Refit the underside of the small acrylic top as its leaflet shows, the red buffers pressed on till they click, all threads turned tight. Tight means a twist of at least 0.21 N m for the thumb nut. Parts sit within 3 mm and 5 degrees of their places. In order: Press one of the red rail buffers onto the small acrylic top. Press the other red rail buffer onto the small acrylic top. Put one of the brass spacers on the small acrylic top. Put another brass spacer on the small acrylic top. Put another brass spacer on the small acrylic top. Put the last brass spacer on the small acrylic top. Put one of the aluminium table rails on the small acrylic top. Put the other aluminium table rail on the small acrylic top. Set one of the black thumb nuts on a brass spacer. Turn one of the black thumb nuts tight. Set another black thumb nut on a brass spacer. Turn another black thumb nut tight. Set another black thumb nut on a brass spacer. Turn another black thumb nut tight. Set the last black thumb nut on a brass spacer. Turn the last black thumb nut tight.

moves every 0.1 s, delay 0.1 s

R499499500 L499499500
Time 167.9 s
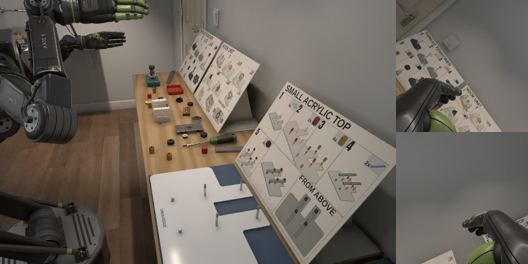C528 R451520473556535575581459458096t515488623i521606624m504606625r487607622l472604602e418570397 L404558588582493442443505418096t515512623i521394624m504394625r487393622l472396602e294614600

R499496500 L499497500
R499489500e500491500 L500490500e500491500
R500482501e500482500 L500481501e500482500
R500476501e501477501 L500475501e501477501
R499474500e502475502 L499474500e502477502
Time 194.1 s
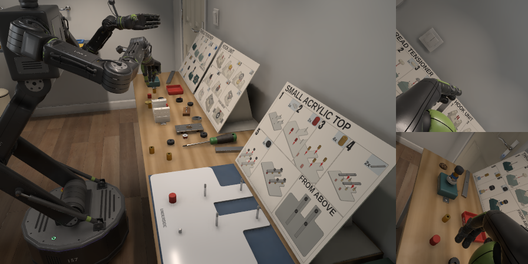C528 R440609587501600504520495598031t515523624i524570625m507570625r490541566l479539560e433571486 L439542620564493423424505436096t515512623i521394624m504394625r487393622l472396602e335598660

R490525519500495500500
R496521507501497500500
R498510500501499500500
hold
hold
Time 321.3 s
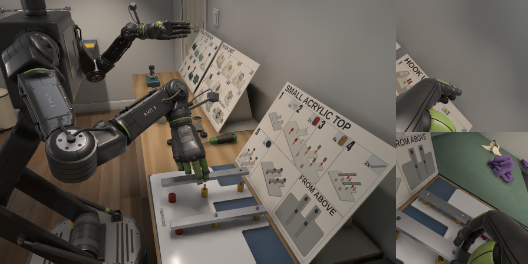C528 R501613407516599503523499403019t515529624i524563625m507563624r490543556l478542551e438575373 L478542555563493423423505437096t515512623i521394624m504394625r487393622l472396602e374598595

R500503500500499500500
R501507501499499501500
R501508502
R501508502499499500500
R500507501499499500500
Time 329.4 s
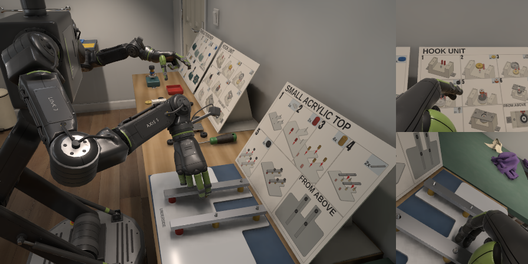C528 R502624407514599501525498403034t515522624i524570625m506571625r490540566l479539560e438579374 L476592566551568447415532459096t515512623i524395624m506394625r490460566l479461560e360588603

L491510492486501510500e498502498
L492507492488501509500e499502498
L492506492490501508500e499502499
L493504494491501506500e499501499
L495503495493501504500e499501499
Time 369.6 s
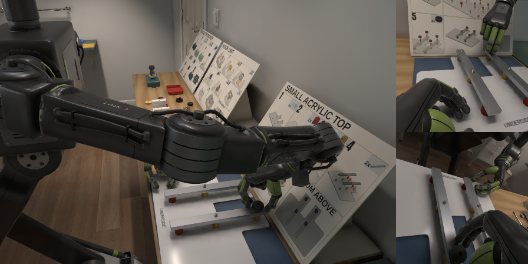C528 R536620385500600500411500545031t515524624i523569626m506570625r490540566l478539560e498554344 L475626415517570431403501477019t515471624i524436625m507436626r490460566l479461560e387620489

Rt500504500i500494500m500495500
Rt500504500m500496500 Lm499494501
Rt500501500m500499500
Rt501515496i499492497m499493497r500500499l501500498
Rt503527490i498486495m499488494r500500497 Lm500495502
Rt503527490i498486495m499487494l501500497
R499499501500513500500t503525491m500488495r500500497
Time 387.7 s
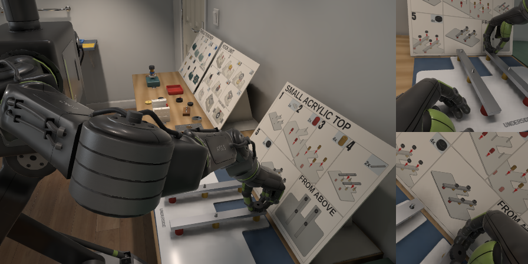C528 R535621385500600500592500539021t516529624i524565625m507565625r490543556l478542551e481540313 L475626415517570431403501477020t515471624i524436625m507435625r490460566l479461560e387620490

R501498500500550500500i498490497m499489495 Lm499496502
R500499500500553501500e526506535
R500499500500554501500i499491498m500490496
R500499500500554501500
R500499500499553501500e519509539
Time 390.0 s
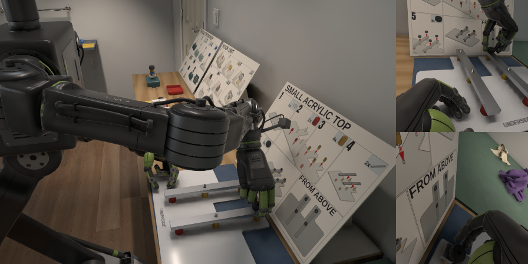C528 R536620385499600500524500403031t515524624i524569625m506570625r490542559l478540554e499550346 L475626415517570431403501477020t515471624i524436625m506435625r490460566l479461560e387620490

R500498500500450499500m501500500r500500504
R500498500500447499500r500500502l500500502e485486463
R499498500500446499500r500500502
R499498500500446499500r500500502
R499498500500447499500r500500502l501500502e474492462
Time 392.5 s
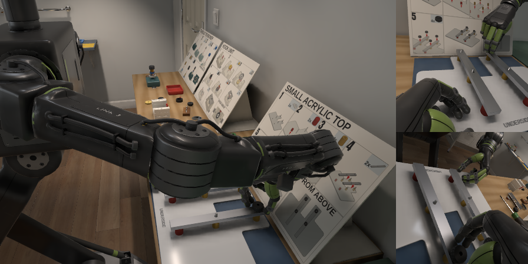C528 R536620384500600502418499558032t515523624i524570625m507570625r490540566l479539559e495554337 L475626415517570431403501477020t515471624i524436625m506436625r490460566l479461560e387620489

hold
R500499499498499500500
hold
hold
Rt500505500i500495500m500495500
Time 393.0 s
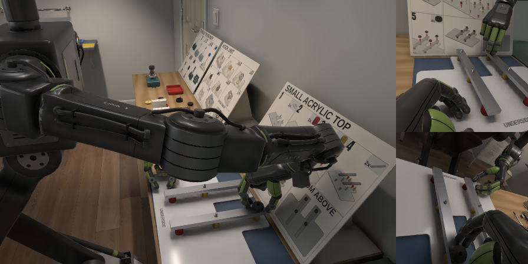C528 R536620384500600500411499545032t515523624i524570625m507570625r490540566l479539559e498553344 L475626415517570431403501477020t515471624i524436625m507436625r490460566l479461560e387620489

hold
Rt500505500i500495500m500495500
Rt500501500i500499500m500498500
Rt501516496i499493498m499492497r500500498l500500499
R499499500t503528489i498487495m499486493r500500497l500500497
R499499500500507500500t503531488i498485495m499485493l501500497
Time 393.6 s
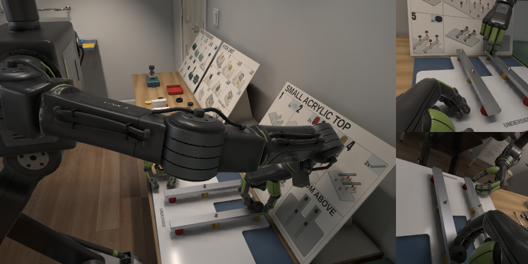C528 R536620384500600500411500545021t516529624i524565625m506566626r490540565l479539559e498553344 L475626415517570431403501477020t515471624i524436625m507436625r490460566l479461560e387620489

R499498500500527500500t502525490i498488496m499486494r500500497 Lm499495502
R499497500500545500500t501518494i499491498m500489496r500500497l501501498e483496457
R499497500501552500500t500519494m500488496l500500498
R500497500501553500500t500520493i498490497m500487495r500500497l500500498e473492453
R500497500500554500500l500500498
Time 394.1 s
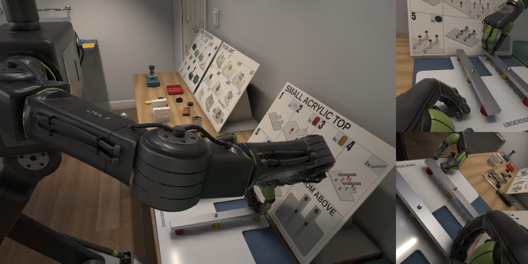C528 R535621384500600500458500591020t516530624i525564625m506566626r490540561l479540555e491552329 L475626415517570431403501477020t515471624i524436625m506435625r490460566l479461560e387620489

R500497500500551500500t501518494i498491497m499489496r500501497l500501498e474485465
R501497500501543499500t501516495r500501497l500501498
R501497500501534499500i499492498l500501498e489483486 Lm499496502
R502497500500530500500t501515496r500501498
R502497500500522500500t501514496l500501499
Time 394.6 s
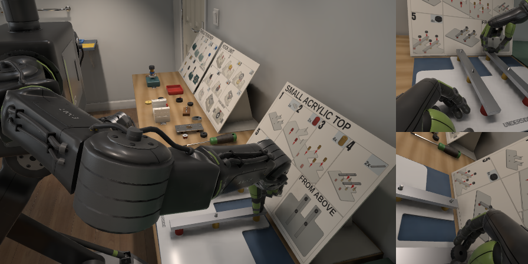C528 R535621385500600500536500593020t515530624i524564625m506566626r490541557l478541552e481545313 L475626415517570431403501477020t515471624i524436625m506435625r490460566l479461560e387620489

R501497500500510499500i498493498m500490496r500501499
Rt502514496r500502499
Rt503513496i498494498m500491496
Rt503512497i499495499m500491497
Rt501506499i500497500m500496499r499500500
Rt499500500i501500500m499500500r500499500 Lm500496502
Rt500498500i500502500m500502500
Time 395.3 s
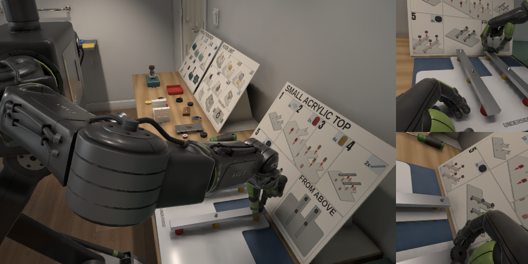C528 R535621385500600500549500587022t514529624i524564626m507567626r490543556l478542551e480542312 L475626415517570431403501477020t515471624i524436625m506435625r490460566l479461560e387620489

Rt500496499i499504499m500504499
Rt501495499i499505499m500505499r500499502l500499502
Rt501495500i499505500m500503500r500499504l501498503 Lm499497502
Rt501498500i500503500r500499507l501498506
Ri500501500m500499500r500499506l500500504
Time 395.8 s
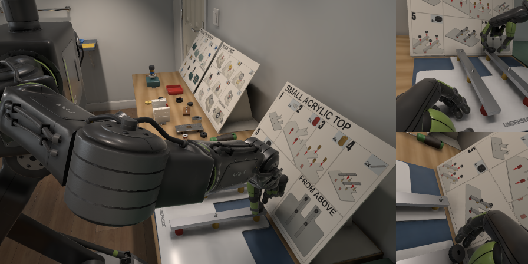C528 R535620385500600500549500587033t514523624i524570625m506572626r490541559l478540553e480542312 L475626415517570431403501477020t515471624i524436625m506435625r490460566l479461560e387620489

R500500501500492500500l500500502
R500499500500480500500r500500502l500500502e500520502
R500499500500472500500r500500502e501527503
R500500499500466500500 Lm500497502
R500500501500459499500r500500502l500500501
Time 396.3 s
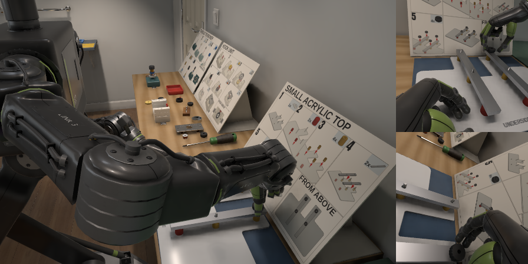C528 R535620384500600500519500598032t515523624i524571625m506571625r490540565l478540558e480548313 L475626415517570431403501477020t515471624i524436625m506436625r490460566l479461560e387620489

R500499502500453499500
R500500501500451499500
R500500501499451499500l501499501
R499500501499450499500
R499500501499459500500 Lm499496502
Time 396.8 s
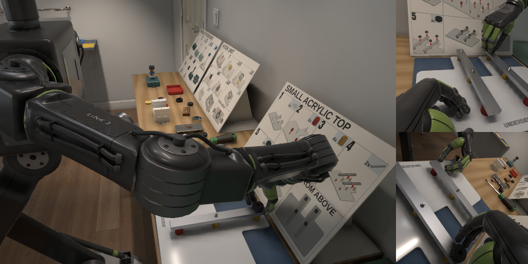C528 R536620384501600501436500577032t515523624i524571625m506571625r490540566l479539559e491555329 L475626415517570431403501477019t515471624i524436625m507436625r490460566l479461560e387620490

R500500501499480500500
R500499500
hold
hold
hold
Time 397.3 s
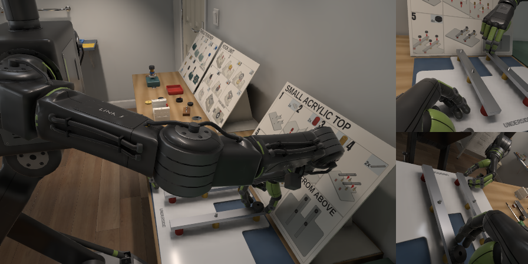C528 R536620384500600501417499556032t515523624i524571625m506571625r490540566l479539560e496556340 L475626415517570431403501477020t515471624i524436625m506436625r490460566l479461560e387620489

Rt500503501i500496501m500495500
Rt500509501i500490501
Rt500506500i500495500m500495500
Rt500505500i500494500
Rt501506498i499494498m500496498 Lm499496502
Rt502520493i498487496m500490496r500500497l500501498
R499499500500502500500t504532486i497482493m499484493l500500497e501495498
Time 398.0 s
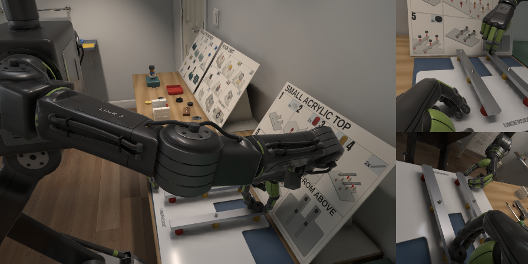C528 R536620384500600501417500557022t515528625i524564626m506566626r490540566l479539560e496556340 L475626415517570431403501477020t515471624i524436625m506436625r490460566l479461560e387620489

R499499500500516500500t504533486i497482493l501500497
R499498500499533500500r500500497l501500497
R500497500500541500500t505531488i497483494
R500497500501541500500t506529488i497484494r500500497l500500498
R501497500501539500500t507527490i497485495m500486495r499500497l500500498e478494466 Lm500496502
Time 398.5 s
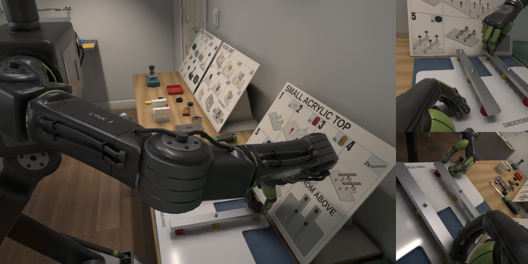C528 R535621384500600500446500584018t512531624i524563625m505566625r491540562l479539555e491555329 L475626415517570431403501477020t515471624i524436625m506436625r490460566l479461560e387620489

R501497501500537500500t508524491i498486495m500486494l500500498
R502497501500534500500t508523492i498487496m500487495r500501497l500501498
R502497500501531499500t508521493i498488496l500501498
R502497500500528499500t509520493i497489496m499488495r500501498
R502497500500525499500t510519494r500501498l500501499e491489489
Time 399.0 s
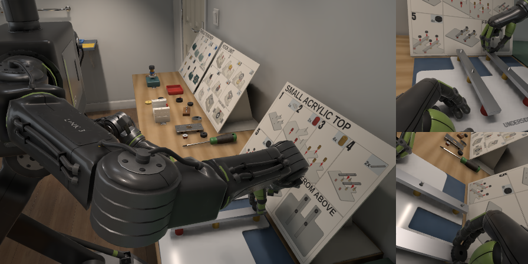C528 R535621385500600500509500600019t511531624i525562626m507566626r490541558l479540552e481552315 L475626415517570431403501477020t515471624i524436625m506435625r490460566l479461560e387620489

R502497500500521499500t510518494m499488495
R503497500500516499500t511519494i497490497r499501499l500501499
R504497499500509499500t508522492m499485494r499502499
Rt508524491i497489496m499484493
Lm499497502
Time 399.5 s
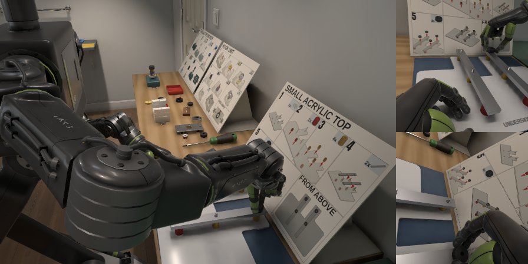C528 R534621385500600500540500592018t513531624i524561625m506567626r490542556l478541551e478549311 L475626415517570431403501477020t515471624i524436625m507435625r490460566l479461560e387620489

hold
Rt507519494i498492497m499487495
Rt503507498i499497499m500495498
Rt500499500i500501500m500501500
Rt500497500i500503500m500503500
Rt500495500i500505500m500504500
Rt501493500i500509499m500505499r500499502l500499501 Lm499497501
Rt502494500i499508499m500502499r500498506l501498505
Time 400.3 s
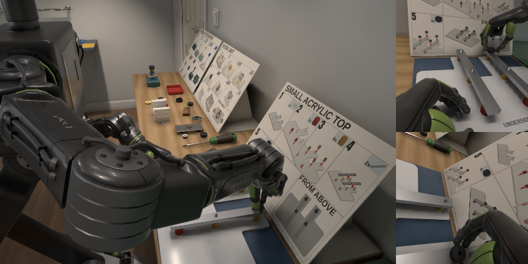C528 R535620385501600500541499591027t513527624i525566626m506571626r490543556l478542551e478549311 L475626415517570431403501477020t515471624i524436625m506436625r490460566l479461560e387620489

Rt502497501m500499500r500498504l500499504
Ri499501500r500499507l501499506
Rr500499505
Ri500498501r500499505l501499504 Lm500497502
Rr500500502l500500502
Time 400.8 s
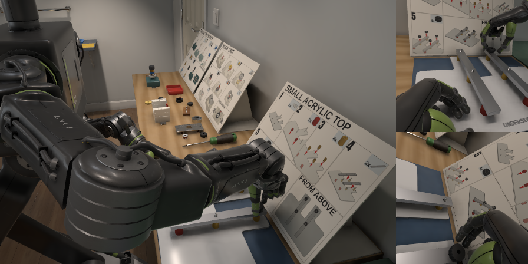C528 R535620384501600500541500591034t515522625i524572625m506571626r490540564l479539558e478549311 L475626415517570431403501477020t515471624i524436625m506435625r490460566l479461560e387620489

Rr500500501
Rt500498500i500502500m500502500 L499502501
R500492501501503502500 L502490502
R500483501502507505500 L507473503
R499483503504510507500 L512456504m500501500e536503495
R498489506505513509500 L514450506499499500500m500503499e550500501
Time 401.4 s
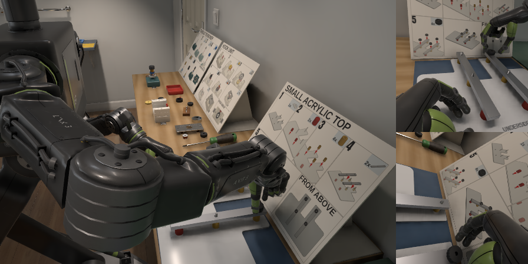C528 R535617385497600502546500589037t515521625i524573626m507573626r490540566l478539559e478548310 L476621415517571431403500477021t515471624i524436625m506433627r490460567l479461560e391621488

R498493508506515510500 L518450510498498500500e559494509
R498494509507515509500 L523453515498497500500e559488513
R497495509507515508500 L529461523498497499500e548485515
R497496508507515508500 L533471529497497499500e533486516
R496496508508515508500 L534485535497497499500
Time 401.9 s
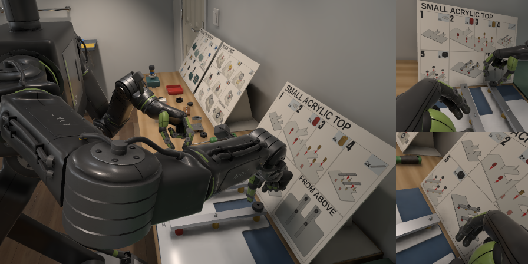C528 R534613389483597516568500573038t515521625i524573626m507573626r490540566l478539559e477546310 L488596422520569430404500473020t515471624i524436625m506436626r490460567l479461560e419617493

R496496508509515507500 L535494540497497499500
R496497508509515507500 L532499544497497499500
R496497508510515506500 L527500547497496498500
R495497508510515506500 L522501550498496498500
R495498508510515505500e496497496 L517501553498496499500
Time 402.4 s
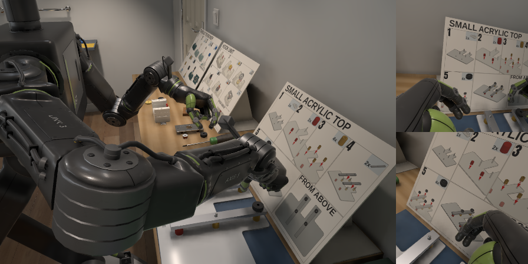C528 R533612394478590538586500551038t515521625i524573626m507573626r490540566l478539559e475547308 L507593444525564428405500468020t515471624i524436625m506436626r490460567l479461560e422611506

R496498508510515504500 L511500554497496499500
R495497508511514504500 L506500555497496499500
R494498509509512503500 L499500555498497499500
R495499509507510502500 L490501553498497498500
R497498507505506501500 L477501547498497498500
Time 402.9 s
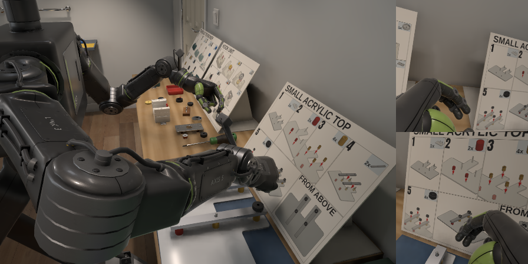C528 R531611399484579559596500527038t515521625i524573626m507573626r490540566l478539559e473548306 L512593473530561427408500462020t515471624i524436625m506436626r490460567l479461560e413606520

R498498503502503501500 L467502539498497499500
L467505529
L474509520499499500500
R500500499 L486508511
L495503503
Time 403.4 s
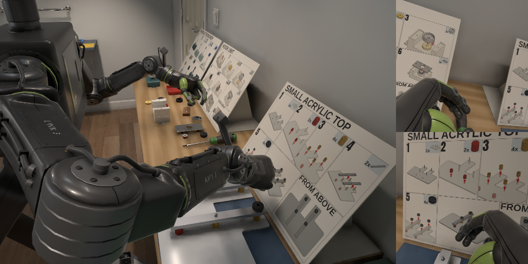C528 R530610401486577563598500521038t515521625i524573626m507573626r490540566l478539559e473550306 L498596493535558426410500457020t515471624i524436625m506436626r490460567l479461560e390600529

hold
hold
hold
hold
R499498500
R498498500
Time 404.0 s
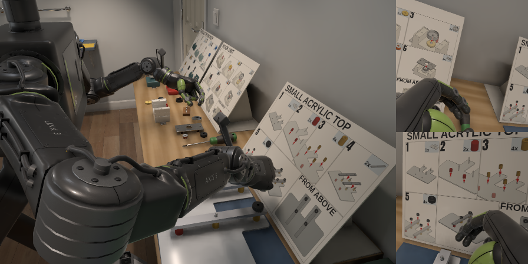C528 R530610401486577563598501521038t515521625i524573626m507573626r490540566l478539559e473550306 L497597494535558426410500457020t515471624i524436625m506436626r490460567l479461560e388600529

hold
hold
hold
B500503500
B500513500
R499498501 B500527500
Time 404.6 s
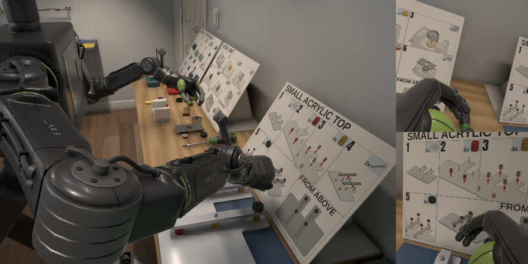C528 R530610401486577563598501521038t515521625i524573626m507573626r490540566l478539559e472550306 L497597494535558426410500457020t515471624i524436625m506436626r490460567l479461560e388600529

B500540500
L497501507 B500550500
B500555500
B499553500
B499546500
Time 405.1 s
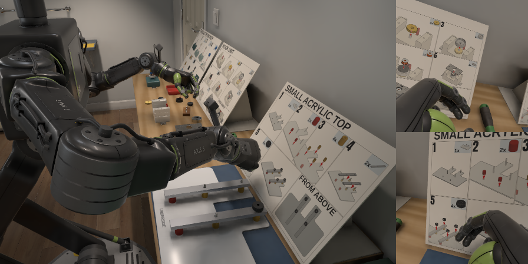C528 R525610423486577562598501521038t515521625i524573626m506573626r490540566l478539559e467550328 L492597516535557426410500457020t515471624i524436625m506436626r490460567l479461560e382600551

B500536500
B500522500
hold
hold
hold
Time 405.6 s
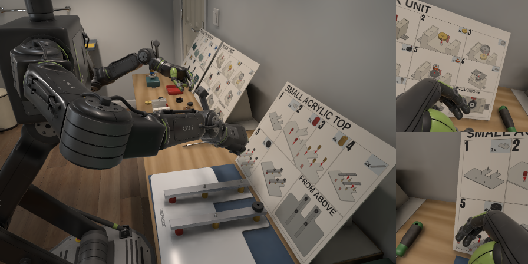C528 R520610440486577562598501521038t515521625i524573626m506573626r490540566l478539559e463549344 L487597533535557426410500457020t515471624i524436625m506436626r490460567l479461560e379600567

hold
hold
hold
hold
hold
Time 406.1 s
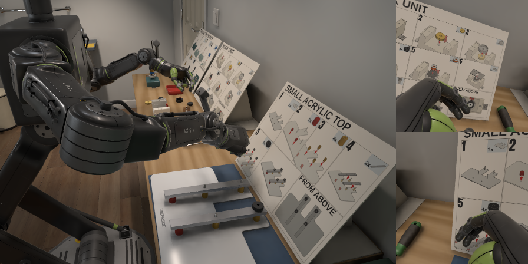C528 R521610439486577563598501521038t515521625i524573626m506573626r490540566l478539559e463549343 L488597531535558426410500457020t515471624i524436625m506436626r490460567l479461560e378600566

hold
R495500513497498499500
R491501528494495498500
R489501537491492498500
R489500538488491497500
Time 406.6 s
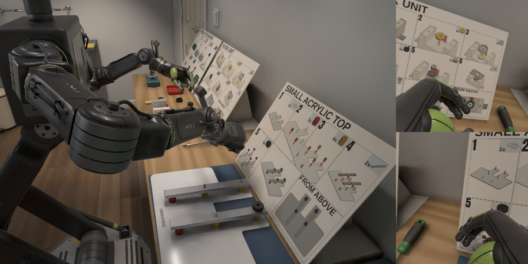C528 R519611444485580559597500524038t515521625i524573626m506573626r490540566l478539559e467551347 L488597531535558426410500457020t515471624i524436625m506436626r490460567l479461560e378600566

R489500538487490495500
R489501537488489495500e527496534
R488501536488489495500e526493537
R488501537488490494500e524493538
R488501537488490493500
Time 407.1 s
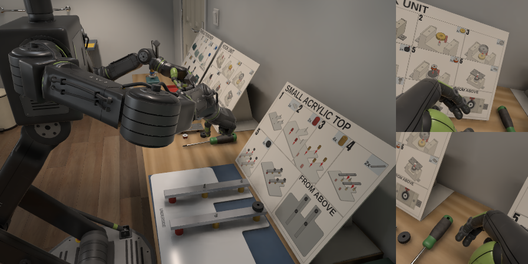C528 R513612464483592535590501543038t515521625i524573626m506573626r490540566l478539559e481550364 L488597531535558426410500457020t515471624i524436625m506436626r490460567l479461560e378600566

R487502537488489493500
R487502537489489493500
R487503536489490492500
R487504536490490492500e511493550
R487507535491490492500 Le501500500
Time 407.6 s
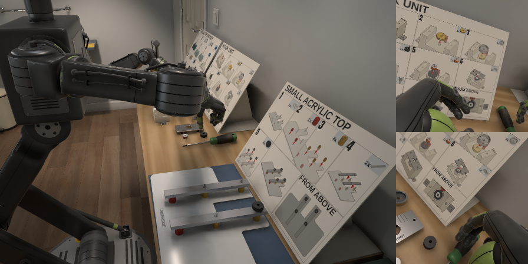C528 R507614483491599511580500560038t515521625i524573626m506573626r490540566l478539559e491547388 L488597532535558426410500457020t515471624i524436625m506436626r490460567l479461560e378600566

R490513526493493494500
R494515515497496496500
R497513505
hold
R499499499500500500500
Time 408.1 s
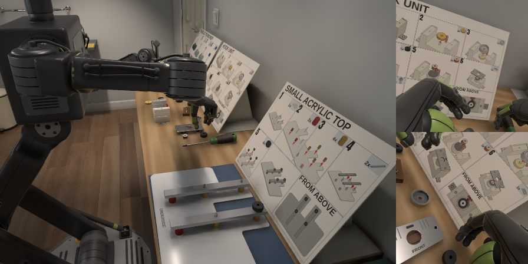C528 R504621495500600500573500569038t515521625i524573626m506573626r490540566l478539559e492548405 L488597532535557426410500457020t515471624i524436625m506436626r490460567l479461560e378600566

hold
hold
hold
hold
R500499498
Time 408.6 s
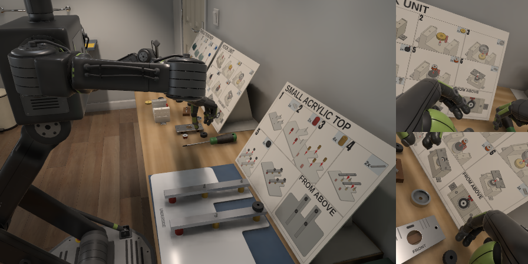C528 R504621495500600500573500569038t515521625i524573626m506573626r490540566l478539559e492548405 L488597532535557426410500457020t515471624i524436625m506436626r490460567l479461560e378600566

R501499498
R500499498
hold
hold
hold
R501506499
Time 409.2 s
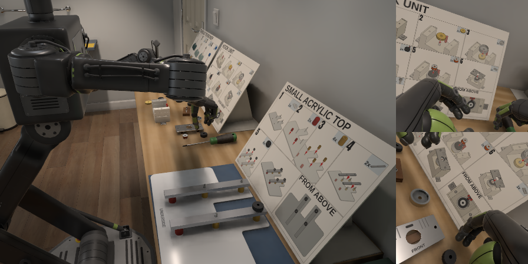C528 R504621495500600500573500569038t515521625i524573626m506573626r490540566l478539559e492548405 L488597532535557426410500457020t515471624i524436625m506436626r490460567l479461560e378600566

R502513499
R502517499
R500517499500500499500
R499515499
R499512499
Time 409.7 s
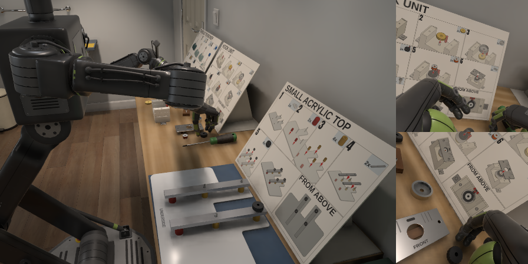C528 R505629495500600500573500569038t515521625i524573626m506573626r490540566l478539559e492553406 L488597532535558426410500457020t515471624i524436625m506436626r490460567l479461560e378600566

R499507499
hold
hold
Rt501507500i500489500m500489500
hold
Ri500494500m500494500
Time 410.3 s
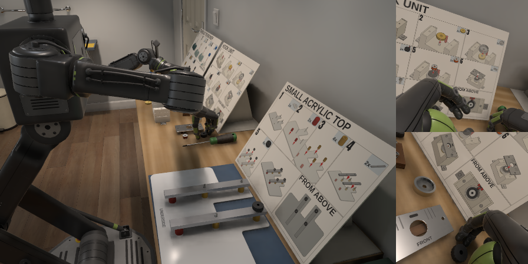C528 R505631495500600500572500569036t514521625i524571626m507571626r490540566l478539559e492555406 L488597532535557426410500457020t515471624i524436625m506436626r490460567l479461560e378600566

Rt500508499i500497499m500497499
Ri499497499m500497499
Rt501515496i499492498m499492497r500500498l501500498
Rt502523492i498488496m499488495r500500497
Rt503524492l501500497
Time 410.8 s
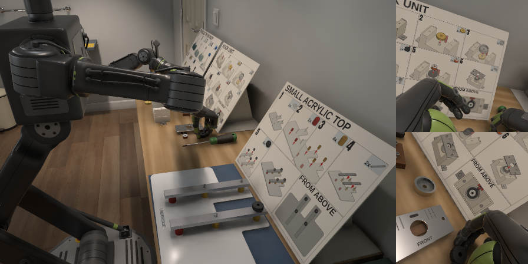C528 R505631495500600500572500569022t515526625i524562625m506563625r490540566l479539559e492555406 L488597532535557426410500457020t515471624i524436625m506436626r490460567l479461560e378600566

Rt502522493i498489497r500500497
Rt502521494i498490497r500500497l501500498
Rt502520494m500490496l500500498
Rt502518495i499491497r500500497l500500498
Rt501517495m500491497l500500498
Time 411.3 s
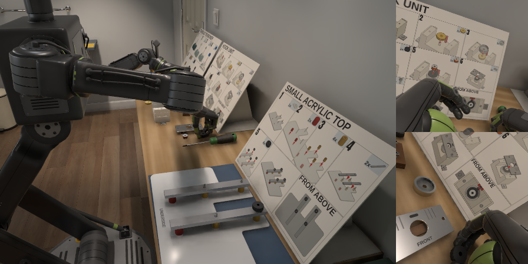C528 R505632495500600500573500569020t515528624i523562625m506562625r490540561l479539555e492555406 L488597532535557426410500457020t515471624i524436625m506436626r490460567l479461560e378600566

R500493499501499500500t501515496i499492498m500492497r500501497l500501498
R500482498501498500500t501514496i499493498l500501498
R500471494500495500500t501513496m500493497r500501498
R499465486500490499500t501512497i499494498r500501498l500501498e502471481
R501467477500488499500m499494498
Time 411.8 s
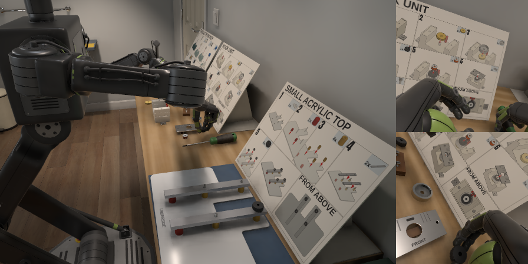C528 R505623493500600500568500573020t515527624i524562625m507562625r490541557l478540552e492551403 L488597532535557426410500457020t515471624i524436625m506436626r490460567l479461560e378600566

R501475468500487500500t501514497m499493498r500501499l500501499
R502482467500488500500i498493498r500502499
R502490471500492500500m500493497
R500495481500496501500
R499498492500498501500t501513497i499494498m500494497
